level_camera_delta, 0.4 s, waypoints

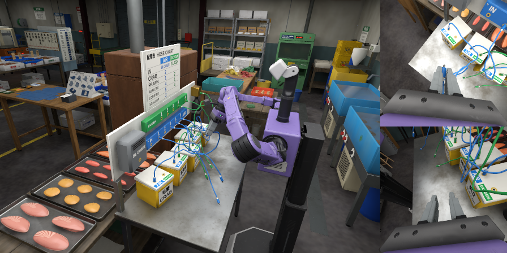R 306 701 1645, -35 64 -68, -89 -1 45, 28. L 107 515 1026, -42 89 -17, -11 13 99, 12. Base. Camera 929, 1 43 90, 100 -3 0

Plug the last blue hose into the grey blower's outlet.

R500500500 L535404582507577488488 B500500500
